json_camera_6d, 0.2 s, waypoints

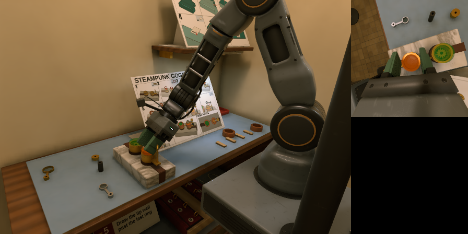R -89 87 685, -60 80 -7, -52 -32 79, 45. Base. Camera 1291, 3 -93 -36
{"arm": {"position": [-0.089, 0.087, 0.685], "rotation": [-0.604, -0.511, -0.611, -0.523, -0.324, 0.788], "gripper": 0.045}, "base": [0.000, 0.000, 0.000]}

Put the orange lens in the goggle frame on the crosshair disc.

{"arm": {"position": [-0.089, 0.091, 0.687], "rotation": [-0.604, -0.511, -0.611, -0.523, -0.324, 0.788], "gripper": 0.040}, "base": [0.000, 0.000, 0.000]}
